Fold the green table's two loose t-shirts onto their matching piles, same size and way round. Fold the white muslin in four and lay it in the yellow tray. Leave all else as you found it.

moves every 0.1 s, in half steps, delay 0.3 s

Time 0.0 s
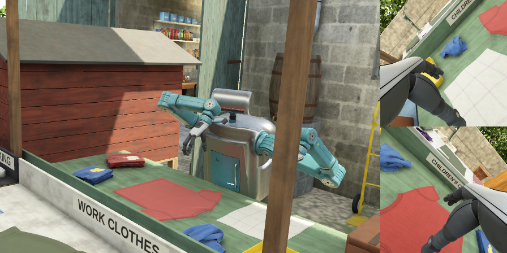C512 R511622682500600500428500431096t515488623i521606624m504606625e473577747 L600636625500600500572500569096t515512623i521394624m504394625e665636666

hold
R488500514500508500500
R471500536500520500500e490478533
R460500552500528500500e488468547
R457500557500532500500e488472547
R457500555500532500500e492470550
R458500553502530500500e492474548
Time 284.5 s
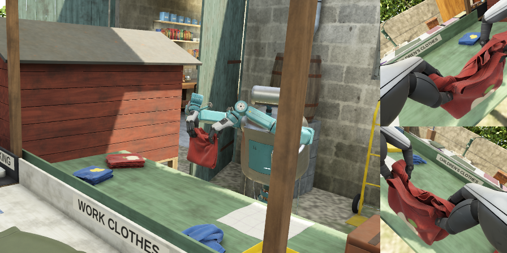C512 R511623767525595481446497416002t515540623i520558625m504556624e507612861 L534623742479595523581503559006t515463624i521442626m504441625e628604718

B545488466
B551486461
B556484457
B560482454
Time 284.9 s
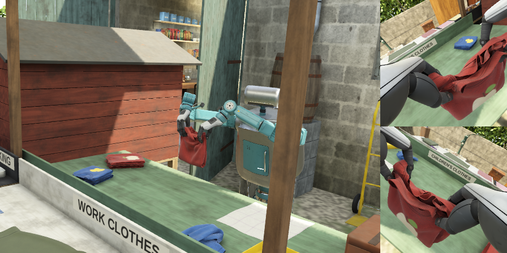C512 R495623770523595479440497420002t515540623i520558625m504556624e497612864 L517623743481595524584503554006t515463624i521442626m504441625e609604714

B563481453
B563481452
B562482452
B560483454
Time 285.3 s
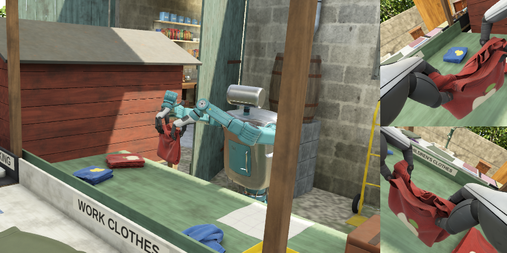C512 R463623778520595477430497428002t515540623i520558625m504556624e478612872 L482623749484595527590503543006t515463624i521442626m504442625e569604708

B557484457
B552485460
B545487465
B538489471
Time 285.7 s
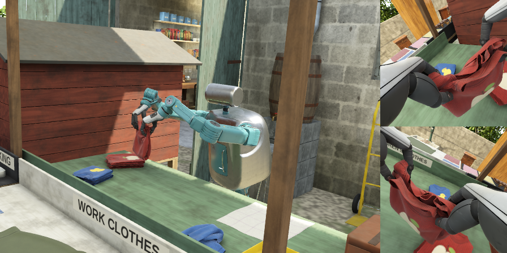C512 R429623793517595474421497439002t515540623i520558625m504556624e457612883 L443623762488595529596503529006t515463624i521442626m504442625e523604708

B530492477
B521494484
B511497491
hold
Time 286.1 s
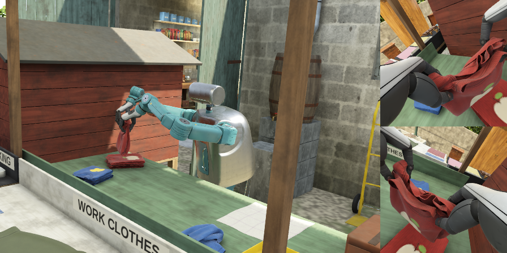C512 R405623808514595472414497448002t515540623i520558625m504556624e443612894 L415623775492595530598503518006t516463624i521442626m504442624e489604712

hold
hold
hold
hold
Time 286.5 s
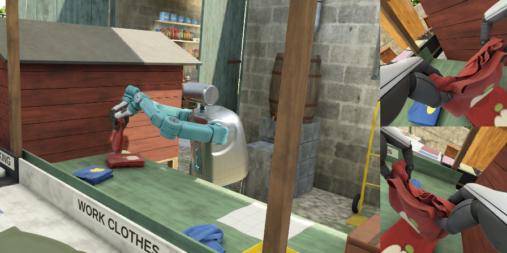C512 R398623813513595472413497451002t515540623i520558625m504556624e439612897 L408623779493595530599503515006t516463624i521442626m504442624e479604715

hold
hold
hold
hold
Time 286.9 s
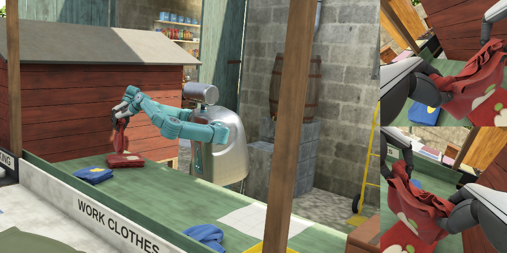C512 R399623812513595472413497451002t515540623i520558625m504556624e439612897 L408623779493595530599503515006t516463624i521442626m504442624e480604714

hold
hold
hold
hold
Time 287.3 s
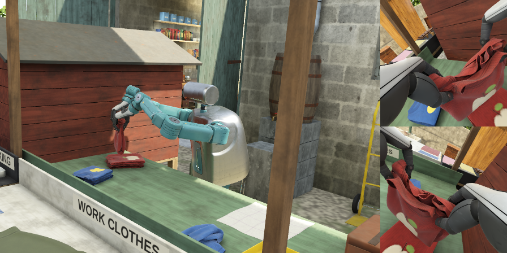C512 R399623812513595472413497451002t515540623i520558625m504556624e439612897 L408623779493595530599503515006t516463624i521442626m504442624e480604714

hold
hold
hold
hold
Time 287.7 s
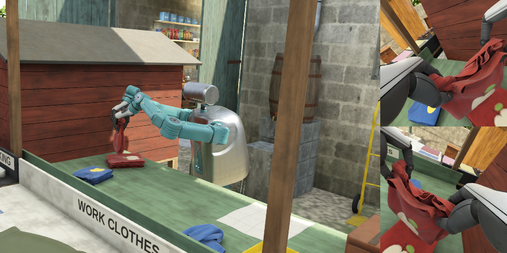C512 R399623812513595472413497451002t515540623i520558625m504556624e439612897 L408623779493595530599503515006t516463624i521442626m504442624e480604714

hold
hold
hold
hold
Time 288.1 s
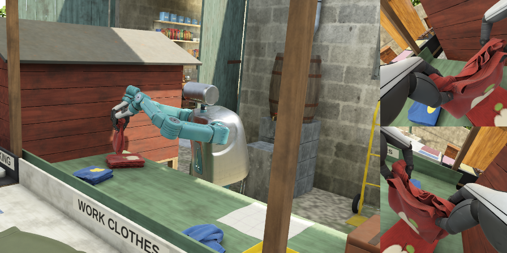C512 R399623812513595472413497451002t515540623i520558625m504556624e439612897 L408623779493595530599503515006t516463624i521442626m504442624e480604714

hold
hold
hold
hold
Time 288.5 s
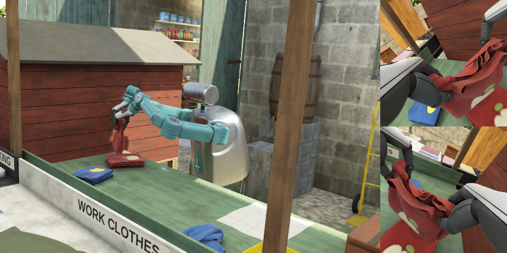C512 R399623812513595472413497451002t515540623i520558625m504556624e439612897 L408623779493595530599503515006t516463624i521442626m504442624e480604714

hold
hold
R517500513 L521500515
R535500525500498500500 L540500529500498500500
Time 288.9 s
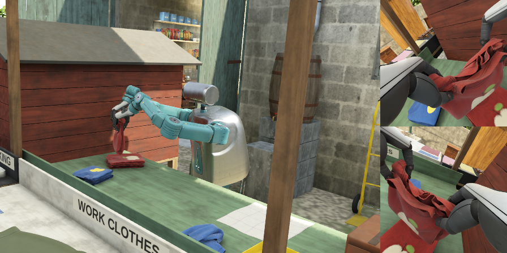C512 R399623812513595472413497451002t515540623i520558625m504556624e439612897 L408623779493595530599503515006t516463624i521442626m504442624e480604714

R541500533 L547500534
R538502530500498500500 L545500534500498500500
R536504528 L542502531
R535502525500498498500 L540502529
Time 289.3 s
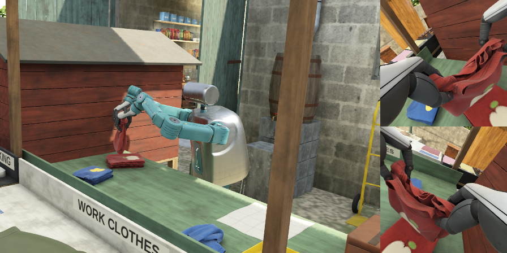C512 R402623815513595472413497451002t515540623i520558625m504556624e441613901 L412623782492595530599503515006t516463624i521442626m504442624e480604714

R533500525 L538502528500498498500
R530502522500498500500 L535504525
R528504521 L532504522500498500500e498490508
R526504519500498500500 L530504522e498490508
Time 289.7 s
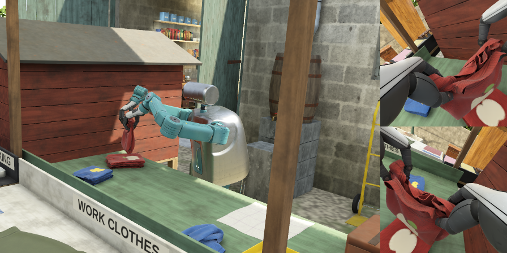C512 R410623821513595472414497450002t515540623i520558625m504556624e445614908 L422623789492595530599504516006t516463624i521442626m504442624e480603715

R525504516 L528504519e498490508
R521506515500496498500 L523504516500498498500
R517504513 L519504513
R516504510 L517504513
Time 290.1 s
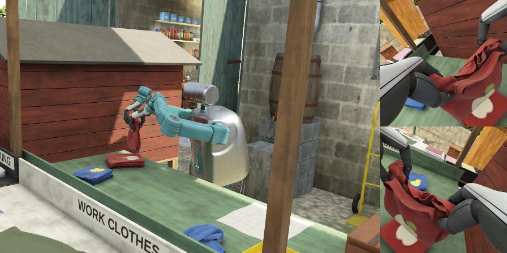C512 R417624826513595472414496449002t515540623i520558625m504556624e448614914 L429624794491595530598504518006t516463624i521442626m504442624e479601716

R515506508 L516506510
R513508507500500498500 L513508507500500498500
R511510507 L511510505
R509512506501500496500 L511512507500500498500
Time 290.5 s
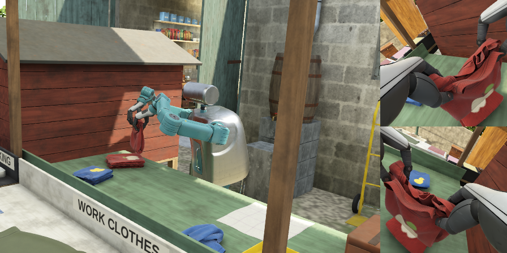C512 R421625828514595472415497447002t515540623i520558625m504556624e451615917 L433625797491595530598503519006t516463624i521442626m504442624e479600718

R509512504 L509514506501500496500
R509514504 L507514504
R505516503502500499500 L506514501500500498500
R503516503503500497500 L504514501500500498500
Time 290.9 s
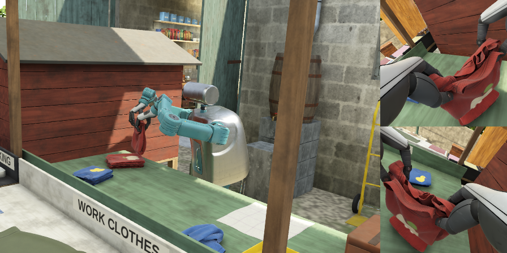C512 R424627830515595472415499447002t515540623i520558625m504556624e452616919 L436627798492595530598502519006t516463624i521442626m504442624e478601718

R500516500501500496500 L500516500501500496500
R498516500501500494500 L498518500503500495500
R496516499503500495500 L496518499503500495500
R497516497503500495500e498500500 L497516497501500494500
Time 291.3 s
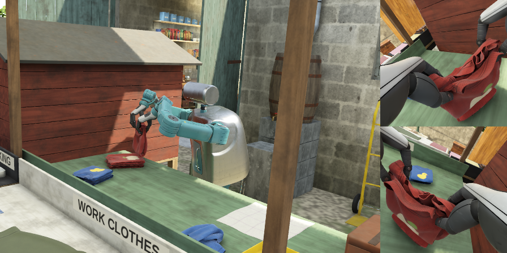C512 R425630831517595474415501447002t515540623i520558625m504556624e453617920 L438630799494595531598500519006t516463624i521442626m504442624e478602718

R496514499501500494500e499498498 L496514499501500494500
R494512499501500494500e497498495 L494512499503500495500
R491510496504500493500e492502492 L491510496504500493500
R487508495504500491500 L487508493504500491500
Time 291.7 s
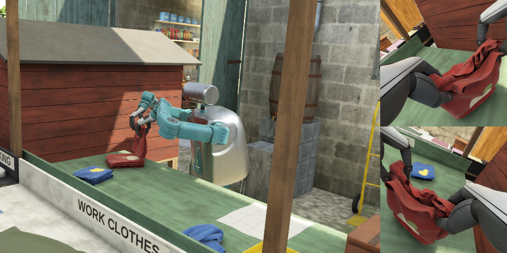C512 R425634830521595475415505447002t515540623i520558625m504556624e453618920 L437634799498595532598495519006t516463624i521442626m504442624e478605718

R481506493504500491500 L482508491504500491500
R476506490504500491500 L476506490504500491500
R472506487504500491500 L474504489502500490500
R472506489504500491500 L472504489502500490500
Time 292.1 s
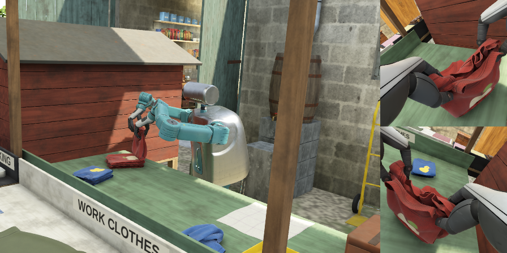C512 R423636830526594477416511447002t515540623i520558625m504556624e451618918 L435636798503594535598489519006t516463624i521442626m504442624e477607717

R472506489504500491500 L472506489504500491500
R472506489504500491500 L472508489504500491500
R472508489504500491500 L472510489504500491500
R474510489504502491500 L474510489504500491500
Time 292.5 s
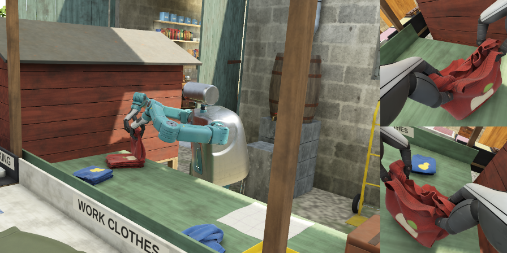C512 R417637828533592480417518447002t515540623i520558625m504556624e447618912 L430637796510592537596482519006t516463624i521442626m504442624e477609717

R476514490504502491500 L476512490504500491500
R476514490504500491500 L476514490505500489500
R476516490504500491500 L474516489505500489500
R474518489505500489500 L474518489504500491500
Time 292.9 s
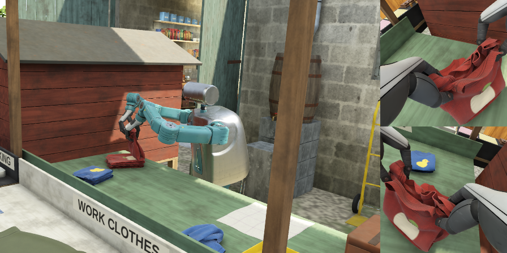C512 R412639825540590483418526448002t515540623i520558625m504556624e443618906 L424639794517590540595474518006t516463624i521442626m504442624e476611718

R474520489505500489500 L476520490504500491500
R478520490502500490500 L478520488504498491500
R487514495501500494500 L485512492501498494500e496498507
hold
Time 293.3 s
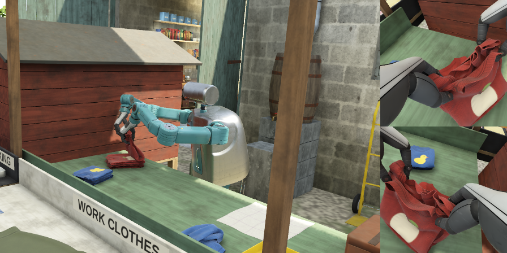C512 R406642823547587486421534449002t515540623i520558625m504556624e440619900 L419642792524587543592466517006t515463624i521442626m504442624e475614720

hold
hold
R498500500 L500502500
hold
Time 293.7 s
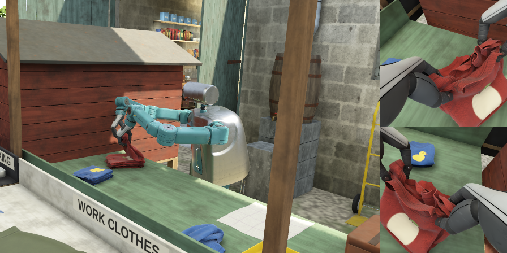C512 R403645822551585487423539450002t515540623i520558625m504556624e439619896 L416645790528585545591461517006t515463624i521442626m504442624e474615722

hold
hold
hold
R491508496501500496500 L491508496501500496500
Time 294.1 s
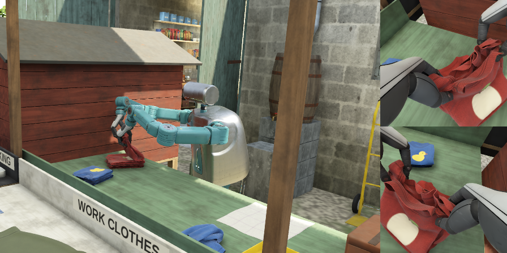C512 R403645822551585487423539450002t515540623i520558625m504556624e439619896 L416645790528585545591461517006t515463624i521442626m504442624e474615722

R482518489503500495500 L482518491504500493500
R478524488504500493500 L478524488504502493500
R480524489504500493500 L480524489504500493500
R483524492504500493500 L482524491502500492500
R483524492504500493500 L483524492502500492500
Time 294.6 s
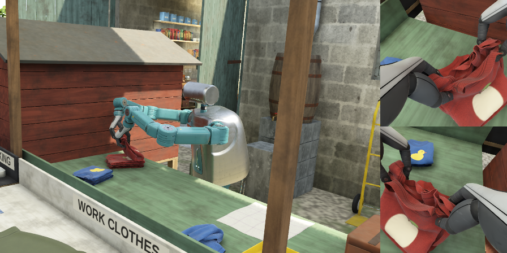C512 R401648821553584488424542450002t515540623i520558625m504556624e438620893 L413648789531583546589458516006t515463624i521442626m504442624e474616723

R483524492502500492500 L483524492504500493500
R485524492502500492500 L485524492504500493500
R485526492503500495500 L485526492501500494500
R487528493503500495500 L487528493501500494500
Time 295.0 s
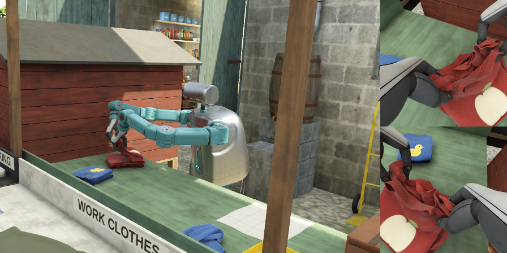C512 R397653819559580490427547451002t515540623i520558625m504556624e436621887 L410653787536580547587453515006t515463624i521442626m504442624e473618726

R487530493503500495500 L487528493501500494500
R489530495503500495500 L489528495503500495500
R491528496501500494500 L491528496503500497500
R491524496501500496500 L493526496501500496500
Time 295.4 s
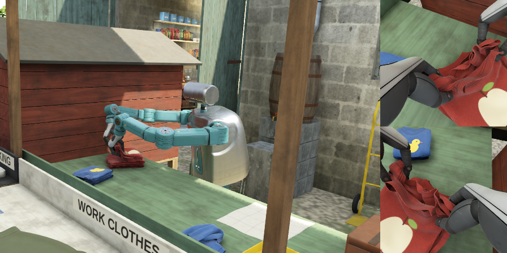C512 R394658817563578492429552452002t515540623i520558625m504556624e435622880 L407659786540578549584448514006t515463624i521442626m504442624e471621729

R492520498503500497500 L493522496501500496500
R494518499 L495518497501500496500
R496516499 L494514499
R496512499500500498500 L496512499500500498500
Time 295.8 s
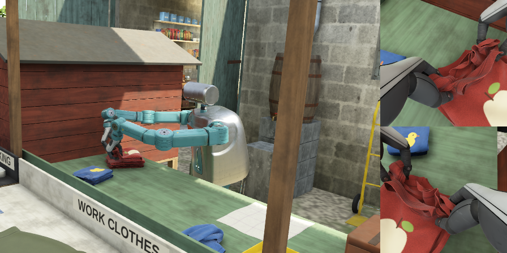C512 R392664816565575493431555453002t515540623i520558625m504556624e434624875 L405664785542575550582445513006t515463624i521442626m504442624e471624732

R499508498 L498508500
R499504498 Lt501485495i500511496m501503499
Rt503520492i500484494 Lt502482494i500513496m501504499
Rt503522491i500483493 Lt502480492i499514494m501505498
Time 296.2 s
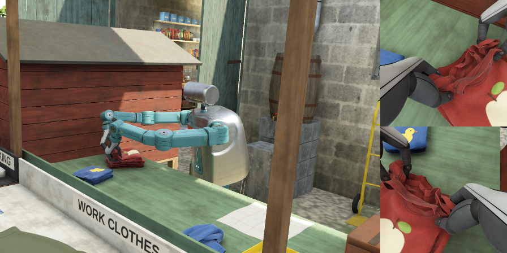C512 R391667816567574493432557453002t515540623i520558625m504556624e434625872 L404667785544574551581443513006t515463624i521442626m504443624e470625734

Rt503519492i501484494m500493497 Lt502477491i499516494m500506498
Rt502512496i501489496m500496499 Lt502474489i498517492m500507497
Rt502511497i500490497 Lt502473488i499518492
Rt501510497i499491497 Lm500507497
hold
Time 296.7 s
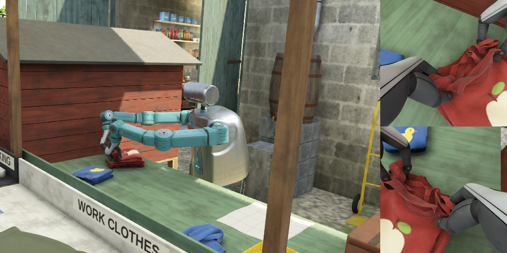C512 R391667816567574493432557453002t515540623i520557625m504556624e434625872 L404667785544574551581443513005t516463624i521443625m505443624e470625735

Rt501511496 Lt502473488
hold
R500500500497500503500t501509497i499491497 L500502500499500506500t501476490i496516493m501506497
R498498500495500511500t500504499i500495498m500498499 L498500500495500513500t500486495i497509497m500503499
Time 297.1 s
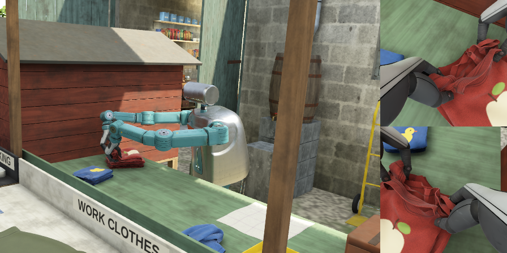C512 R391667816567574493432557453003t515539624i521558626m504556625e434625872 L404667785544574551581443513004t517463624i524443625m504444624e470625735

R499496498494500517500t500497500i500501499m500503500e504500542 L496498499494500517500t499500499i498499499m500498500
R499496498491500518500m500501500 L496496501491500518500t498501500i499499500m500499501
R497496497491500518500t500493500i500505500m501507500 L496498501491500518500t498506500i498495499m500494500e508494475
R497496497491502518500t500495500i500503500m500502500 L496496501493500519500t498503500i499498499m500496500
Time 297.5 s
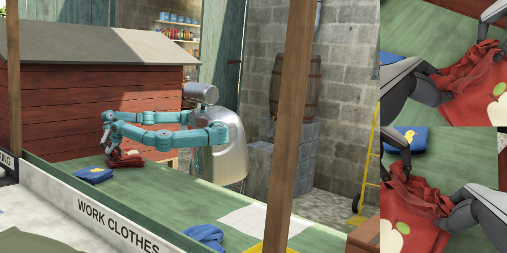C512 R391667816562578492429552452004t515538624i521558626m504556625e435625874 L403667785539578549585448514005t517463624i522442626m504443625e471625732

R497496497491502518500t500491500i500507500m500506500 L496496499494500517500t499507500i499494499m500492500
R495498497494500517500t500498500i500502500m500502500 L496496499494500517500t499504500i500497500m500498500
R495498497494500515500t500495500i500505500m500506500 L494498499494500515500t500508499i500494500m500495500
R495498497494500515500t500500501i500501500m500502500 L492498498494500515500t500502500i500499501m500499500
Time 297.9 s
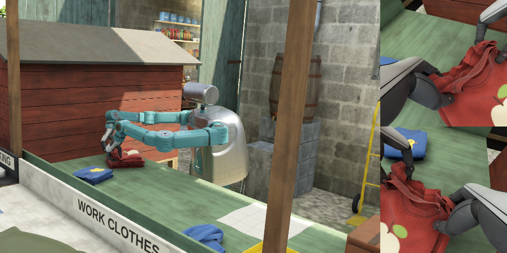C512 R390666815551585487422538450015t515532624i521562625m504561625e436626883 L402666784528585544591461517016t515469624i521438625m504438625e472625727

R495498497494500515500t500494500i500506500m500507500 L492498498494500515500t501505500i500495500m500494500
R495498497492500515500t500498500i500502500m500502500 L494498499494500515500t501500500i500499500m500498500
R493498496492500515500t500495500i500505500m500505500 L494498499494500515500t501505500i500493500m500493500
R493498496494500515500t500498500i500502500m500502500 L492498498494500515500t500501500i500498500m500498500
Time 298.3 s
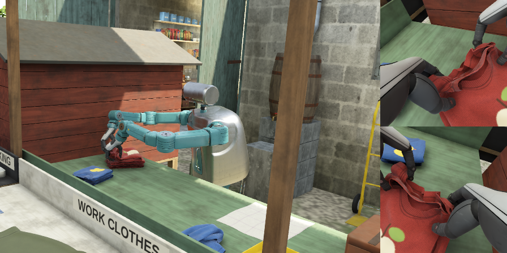C512 R388666814540590483418526449024t515527625i521566625m504566625e437628888 L400666784518590540595473518027t514475624i521433625m504434625e473625724

R495498497495500513500t500495500i500505500m500506500 L492498498495500513500t500505500i500494500m500494500
R495496497495500511500t500498500i500503500m500503500 L494498501495500511500t500501500i500498500m500498500
R493496496495500511500t500495500i500505500m500505500 L492498500495500511500t500506500i500494500m500495500
R493498496495500511500t500498500i500503500 L492498498495500511500t500501500i500498500m500498500
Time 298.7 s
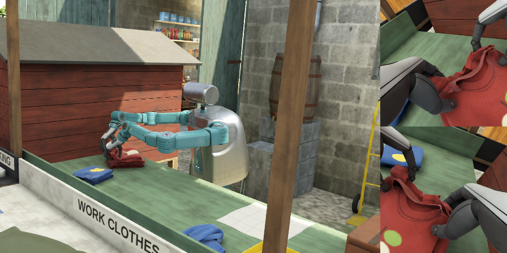C512 R387666813530593479416515448033t515523624i521571625m504571625e438629892 L398666783507593536597485519035t515478624i521428625m504428625e474625722

R493498496496500509500t500495500i500505500m500505500 L493496496495500511500t500506500i500495500m500495500
R493498496496500509500t500498500i500502500m500503500 L492496498495500511500t500501500i500499500m500498500
R493498496495500511500t501495500i500504500m500504500 L492496498495500511500t500506500i500495500m500495500
R495498495495500511500t501492500i500507500m500506500 L492498498496500509500t500507500i500494500m500494500
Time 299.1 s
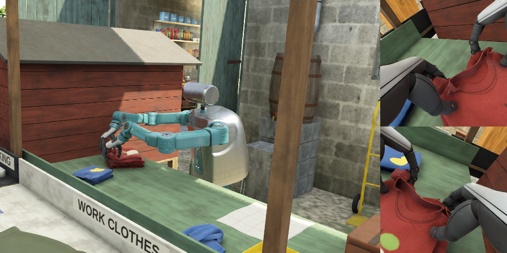C512 R385665812522594475415506447042t515519624i521576625m504576625e439630894 L397665783499594533598494520044t515482624i521424625m504424625e475625722

R497498497498500508500 L494498499498500508500t500506500e500494498
R498498500499500504500 L498500500499500504500
hold
hold
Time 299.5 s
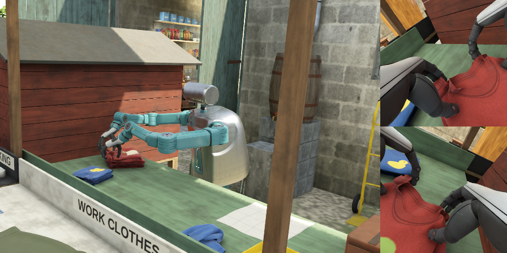C512 R383664811515595472415498447055t515512624i521582625m504582625e440631895 L395664783492595530598502520056t515489624i521418625m504417625e475625721

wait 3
R502502500
hold
L502500500
hold
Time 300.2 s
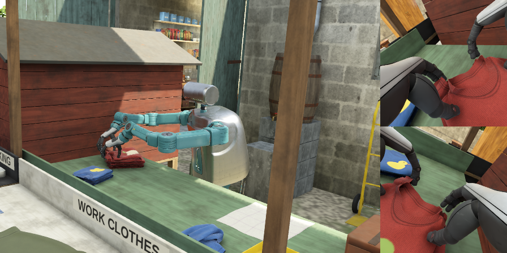C512 R383664811514595472415497447060t515509624i522585625m504584625e440631895 L394664783491595530598503520060t515490624i521416625m504416625e475624721

hold
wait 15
R494498499m500501500 L495498497t500501500i500499500m500499500
R491494496500500502500t500499500i500501500m500502500 L491494496500500502500t500502500i500498500m500498500
R491490496499500504500 L491490496499500504500
